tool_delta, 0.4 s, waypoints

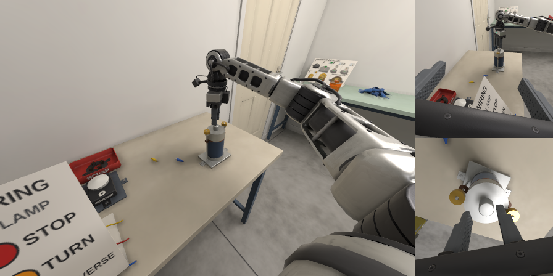R 33 266 496, 0 100 0, 27 0 96, 37. L -417 32 15, 54 18 82, 77 29 -57, 110. Base. Head -29 36. Camera 476, 0 59 81, 100 0 0

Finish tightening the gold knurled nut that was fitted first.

R512481502500500403500 B500500500
